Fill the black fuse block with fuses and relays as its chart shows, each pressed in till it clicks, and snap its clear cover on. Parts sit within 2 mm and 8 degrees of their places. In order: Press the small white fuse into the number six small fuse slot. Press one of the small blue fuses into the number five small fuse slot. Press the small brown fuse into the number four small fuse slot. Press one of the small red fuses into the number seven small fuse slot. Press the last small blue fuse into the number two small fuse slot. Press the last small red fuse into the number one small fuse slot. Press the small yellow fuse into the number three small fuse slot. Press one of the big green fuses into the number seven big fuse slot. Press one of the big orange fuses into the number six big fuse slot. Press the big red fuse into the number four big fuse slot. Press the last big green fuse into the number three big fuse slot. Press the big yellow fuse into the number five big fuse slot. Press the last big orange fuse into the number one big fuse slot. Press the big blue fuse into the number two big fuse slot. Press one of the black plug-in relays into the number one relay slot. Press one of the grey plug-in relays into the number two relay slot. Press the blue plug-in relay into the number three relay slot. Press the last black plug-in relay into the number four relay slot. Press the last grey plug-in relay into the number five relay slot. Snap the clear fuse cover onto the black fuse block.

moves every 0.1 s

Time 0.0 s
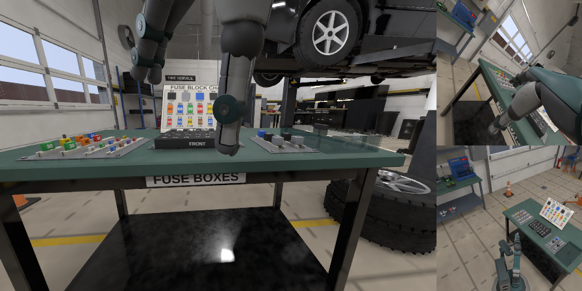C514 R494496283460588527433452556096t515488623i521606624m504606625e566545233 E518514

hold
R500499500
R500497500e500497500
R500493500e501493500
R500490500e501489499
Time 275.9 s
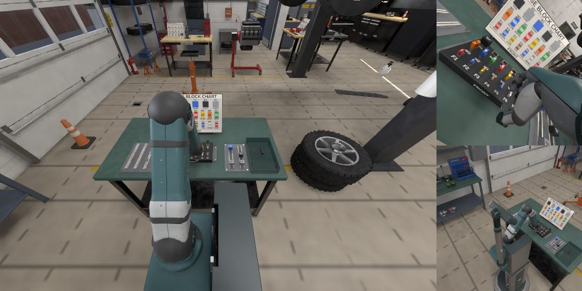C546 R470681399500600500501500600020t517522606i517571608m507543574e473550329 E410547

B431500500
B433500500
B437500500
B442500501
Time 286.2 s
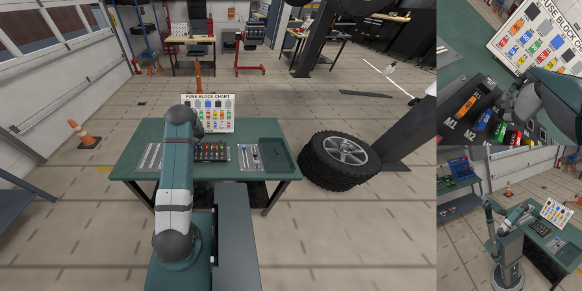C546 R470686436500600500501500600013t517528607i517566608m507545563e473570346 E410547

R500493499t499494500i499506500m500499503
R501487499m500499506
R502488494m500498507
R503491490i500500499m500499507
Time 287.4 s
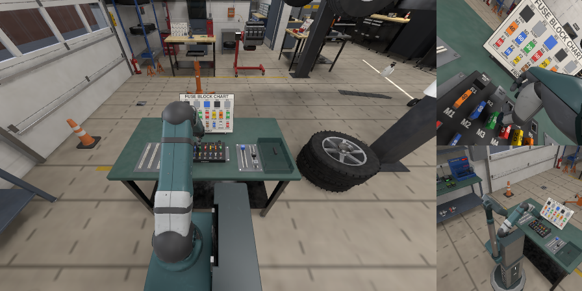C546 R471681433500600500501500600021t516522607i517572607m506543574e473565343 E410547

B461500501
B452500501
B444500501
B438500501
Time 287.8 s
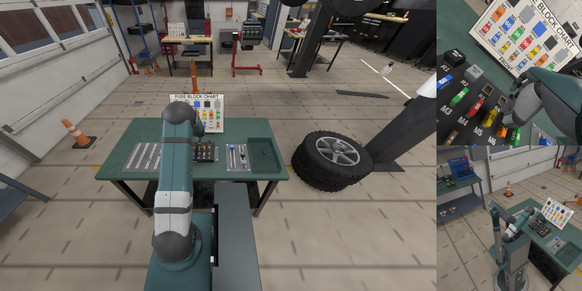C546 R471681433500600500501500600021t516522607i517572607m506543574e471565343 E410547

B435500501
B434500501
R499500500500500500500 B434500500
B437500500
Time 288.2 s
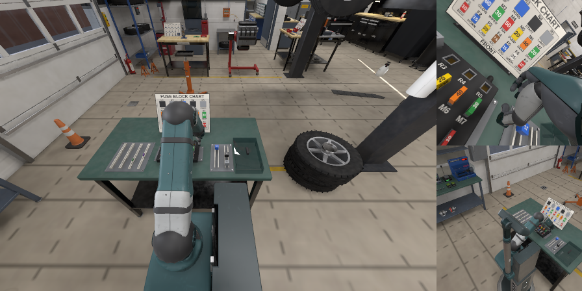C546 R471681433500600500501500600021t516522607i517572607m506543574e470565343 E410547

B441500501
B448500501
B457500501
B468500500
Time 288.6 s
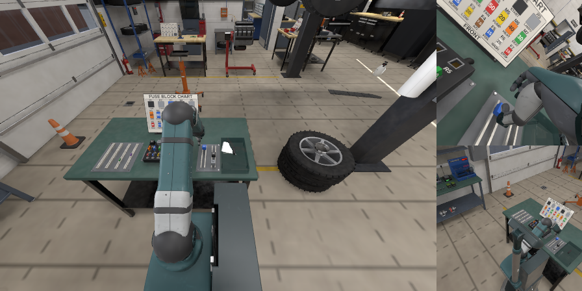C546 R470681433500600500501500600021t516522607i517572607m506543574e471565343 E410547

B479500500
B490500500
hold
hold
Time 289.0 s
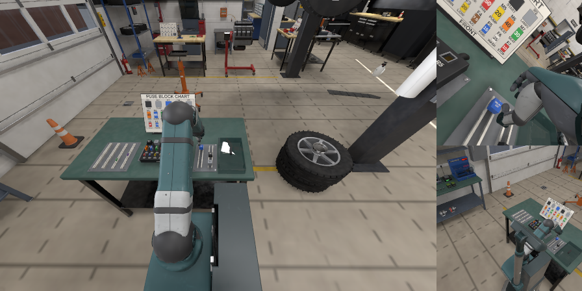C546 R471681433500600500501500600021t516522607i517572607m506543574e474565343 E410547

hold
hold
hold
hold
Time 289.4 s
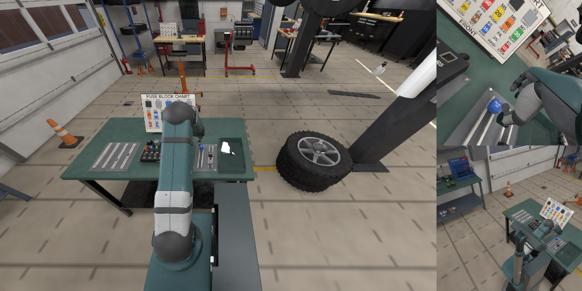C546 R471681433500600500501500600021t516522607i517572607m506543574e473565343 E410547

R502510500
R505520500500501500500
R504527501
R502527501
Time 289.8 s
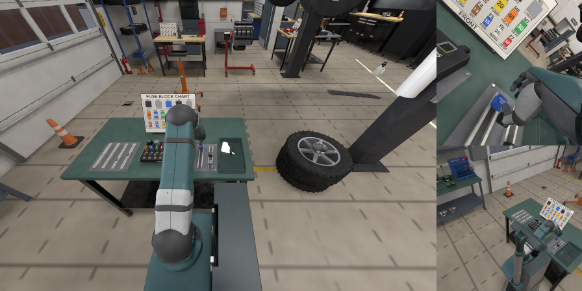C546 R472689434500600500502500600021t516522607i517572607m506543574e474569346 E410547

R501522500
R501515499
R501507500
hold
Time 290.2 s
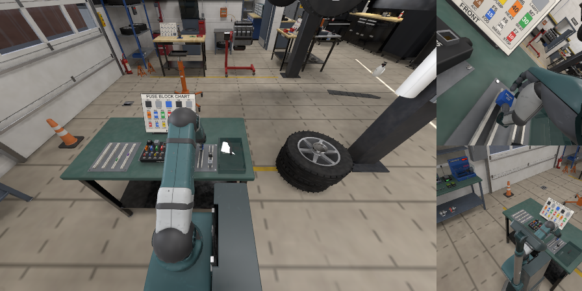C546 R472695434500600500502500600021t516522607i517572607m506543574e474574349 E410547

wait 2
Rt501505499i501495500
hold
Rt501504500
Rt500502500i500495500
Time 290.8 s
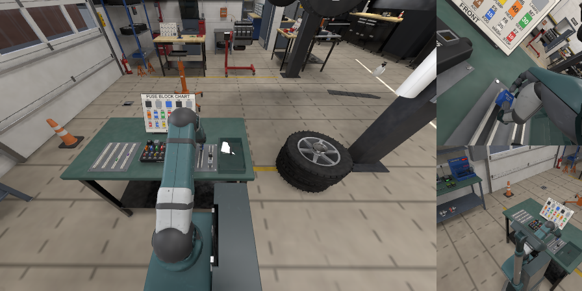C546 R472695434500600500502500600014t517526606i518567607m506543574e474574349 E410547

hold
Rt500502500i500495500
Rt500499499i500499499
Rt500502499i500498499m500501499
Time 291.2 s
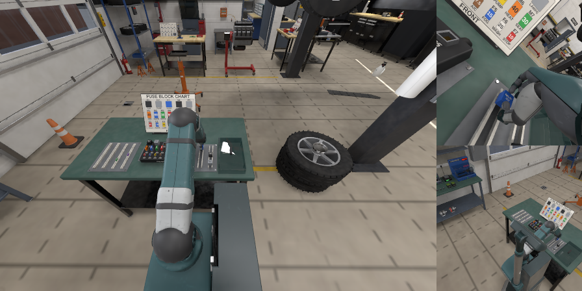C546 R472695434500600500502500600013t517526606i517565608m506543574e474574349 E410547

Rt500505498i501496498m501500497
hold
R500494500t500506498i501493498m500500497
R500484500m500500497
